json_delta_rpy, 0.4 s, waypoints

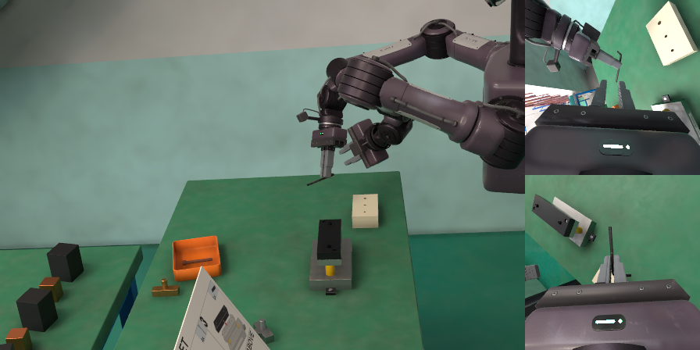R 577 -139 143, -1 52 -85, 75 -56 -35, 5. L 496 -80 224, 71 -41 -57, -49 29 -82, 21. Base. Camera -62 1782 1053, 36 -84 -41, -93 -35 -9

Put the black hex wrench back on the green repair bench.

{"right": {"position": {"x": 54.1, "y": 0.0, "z": -65.7}, "rotation": {"roll": -10.2, "pitch": -14.9, "yaw": -4.7}, "grip": 0.00}, "left": {"position": {"x": -0.3, "y": 0.1, "z": 0.1}, "rotation": {"roll": -0.1, "pitch": -0.1, "yaw": 0.0}}}
